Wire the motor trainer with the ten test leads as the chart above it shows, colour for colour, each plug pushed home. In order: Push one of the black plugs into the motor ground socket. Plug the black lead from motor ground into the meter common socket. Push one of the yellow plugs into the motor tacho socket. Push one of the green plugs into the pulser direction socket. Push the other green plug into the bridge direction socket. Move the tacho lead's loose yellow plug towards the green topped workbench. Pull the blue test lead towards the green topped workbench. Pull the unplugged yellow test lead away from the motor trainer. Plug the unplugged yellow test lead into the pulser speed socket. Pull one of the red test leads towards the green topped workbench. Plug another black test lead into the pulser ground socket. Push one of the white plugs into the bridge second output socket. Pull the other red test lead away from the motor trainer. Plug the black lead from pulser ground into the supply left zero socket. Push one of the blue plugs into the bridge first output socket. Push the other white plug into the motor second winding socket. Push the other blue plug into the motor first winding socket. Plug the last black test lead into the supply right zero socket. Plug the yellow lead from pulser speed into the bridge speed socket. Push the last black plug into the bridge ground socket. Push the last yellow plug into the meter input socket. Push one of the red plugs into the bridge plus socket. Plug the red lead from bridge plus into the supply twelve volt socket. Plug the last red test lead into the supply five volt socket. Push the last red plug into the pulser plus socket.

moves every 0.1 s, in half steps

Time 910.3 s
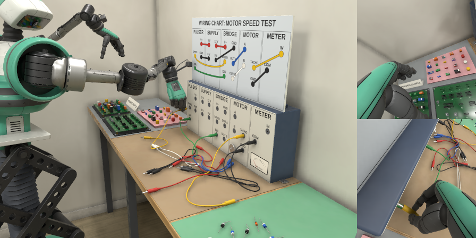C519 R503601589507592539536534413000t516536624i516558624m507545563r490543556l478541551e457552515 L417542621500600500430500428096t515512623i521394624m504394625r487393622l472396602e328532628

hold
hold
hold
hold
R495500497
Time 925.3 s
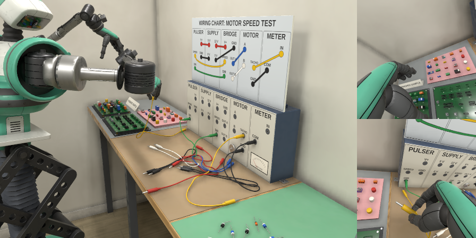C519 R471584577498594535600505493000t515537625i516558626m506546563r490543556l478542551e468544480 L417542621500600500430500428096t515512623i521394624m504394625r487393622l472396602e328533628

R522514511498538511500
R521514512500538512500
R521516512498536511500
R522514513498536511500
R523514512498538511500
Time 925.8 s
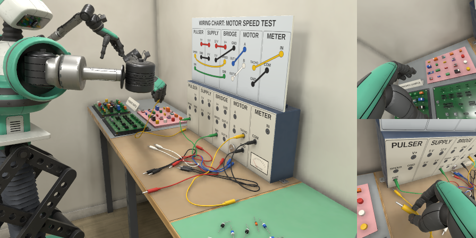C519 R477588580500594534591514461000t515537625i516558626m506546563r490543556l478542551e467546491 L417542621500600500430500428096t515512623i521394624m504394625r487393622l472396602e328532628

R522516511500538512500
R523516509500538512500
R525518508503538511500e493504531
R526520506503538511500
R528522507506536510500
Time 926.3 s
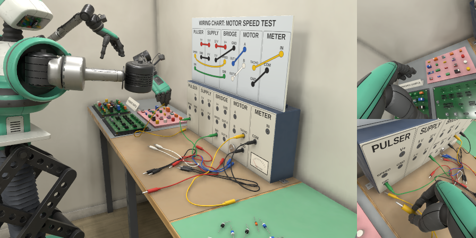C519 R482592582501594535574523436000t515537625i516558626m506546563r490543556l478542551e465548499 L417542621500600500430500428096t515512623i521394624m504394625r487393622l472396602e328533628

R528522507507536509500
R529524506507536509500
R527522505507538509500
R529524506506538510500
R527524505506534510500
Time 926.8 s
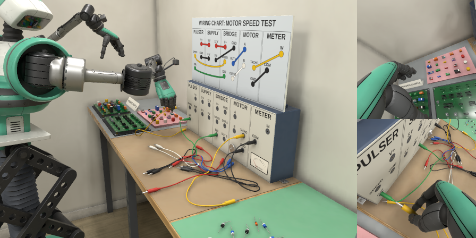C519 R491599584506592539544533416000t515537625i516558626m506546563r490543556l478542551e462551505 L417542621500600500430500428096t515512623i521394624m504394625r487393622l472396602e328533628

R518514501504522505500
hold
R500498500
hold
hold
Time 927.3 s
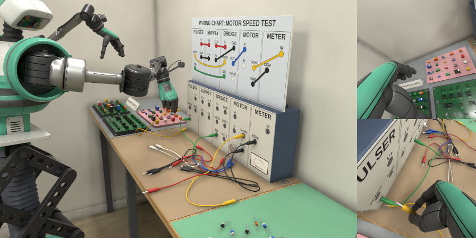C519 R493601585507591540534535413000t515537625i516558626m506546563r490543556l478542551e462552507 L417542621500600500430500428096t515512623i521394624m504394625r487393622l472396602e328533628

R516498508499492497500
R531498514500484496500
R539498516501484494500
R536500514500490496500
R528500512
